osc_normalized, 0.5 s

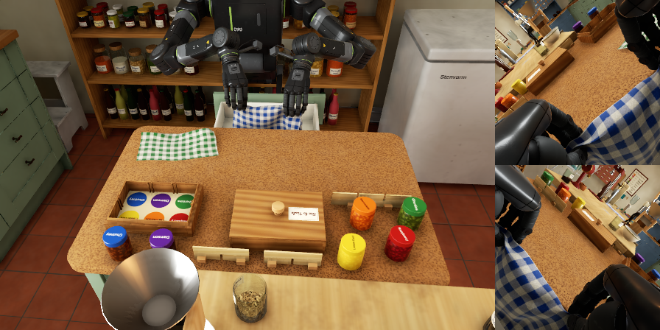R 602 33 916, 21 7 -98, 92 32 22, 0, tips 15 44 123, 19 57 126, 4 56 125, -13 51 122, -28 52 109. L 604 191 899, 19 -4 -98, -96 20 -20, 0, tips 16 -46 122, 22 -58 125, 4 -56 125, -13 -52 122, -28 -53 109. Base. Camera 1664 186 1590, -75 -10 -66, -11 99 -3

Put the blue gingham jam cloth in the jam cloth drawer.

[0.027, -0.002, -0.146, 0.048, -0.126, -0.001, 1.00, 0.000, 0.000, 0.000, 0.000, 0.000, 0.000, 0.000, 0.000, 0.000, 0.000, 0.000, 0.000, 0.000, 0.000, 0.000, 0.027, 0.002, -0.146, -0.023, -0.117, 0.000, 1.00, 0.000, 0.000, 0.000, 0.000, 0.000, 0.000, 0.000, 0.000, 0.000, 0.000, 0.000, 0.000, 0.000, 0.000, 0.000, 0.000, 0.000, 0.000]
